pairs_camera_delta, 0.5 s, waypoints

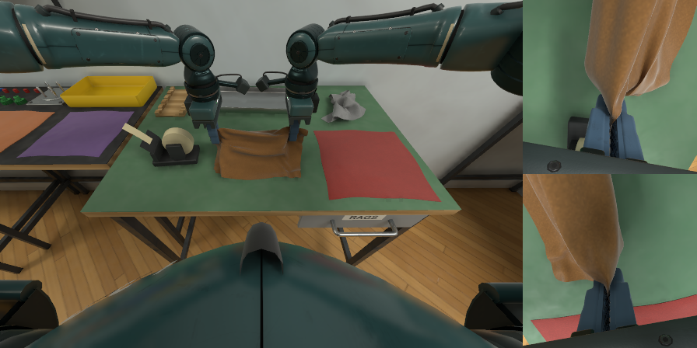R 86 -106 511, 0 64 77, 0 -77 64, 3. L -123 -97 501, 0 62 79, -1 79 -62, 4. Base. Head 0 50. Camera 1226, 0 -64 -77

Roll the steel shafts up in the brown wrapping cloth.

R: position x=+0 y=-36 z=-11 rotation rx=-0.5 ry=+0.2 rz=+0.0 grip=+1 | L: position x=+0 y=-35 z=-11 rotation rx=-0.1 ry=-0.2 rz=+0.1 grip=-4 | base forward=+0 left=+0 turn_left=+0.0 | head pan=+0.1 tilt=+0.0
